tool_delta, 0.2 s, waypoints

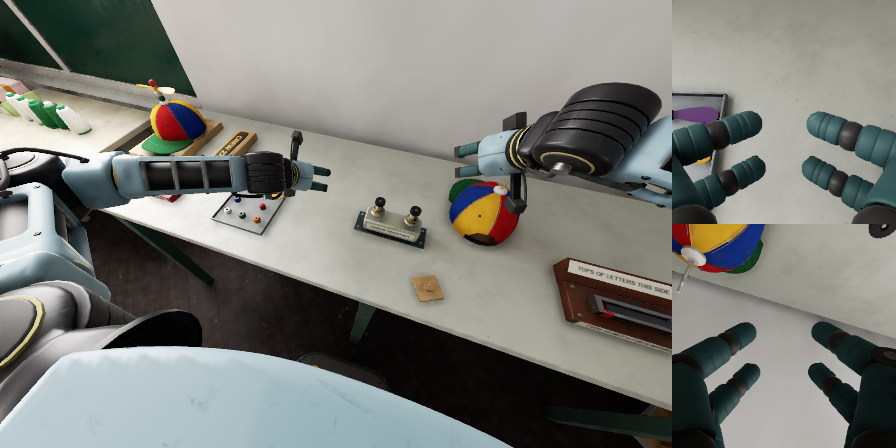R 279 290 358, 11 72 69, -99 15 1, 40, tips 19 -28 131, 19 28 131, -19 28 131, -19 -28 131. L -71 417 459, 24 66 71, 95 -1 -32, 26, tips 19 21 109, 19 -21 109, -19 -21 109, -19 21 109. Base. Head 17 54. Camera 543, 0 81 58, 100 0 0

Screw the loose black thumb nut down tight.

R505473495502492500501t500500500i500501500m500500500r500500500 L500500500500500500501t500500500i500500501m500500500r500500500 B500500500 E500499
